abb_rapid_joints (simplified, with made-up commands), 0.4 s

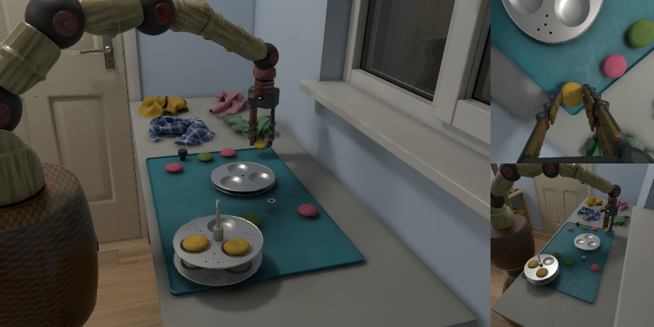R joints -13 46 32 39 0 63 -23, 793 179 66, 0 0 -100, -59 81 0, 44. Torso joints 184. Base. Camera 95 -964 617, 44 79 -43, 88 -48 3
MoveAbsJ [-13.2,45.7,31.8,39.2,-0.1,62.9,-23.2], v10, fine, tool0;
g_MoveTo 44.3;
Set_torso [183.6];
Set_base [0.0,0.0,0.0];

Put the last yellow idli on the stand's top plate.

MoveAbsJ [-8.9,30.4,40.0,52.3,-0.1,57.1,-27.4], v300, fine, tool0;
g_MoveTo 44.0;
Set_base [-0.1,0.2,0.0];
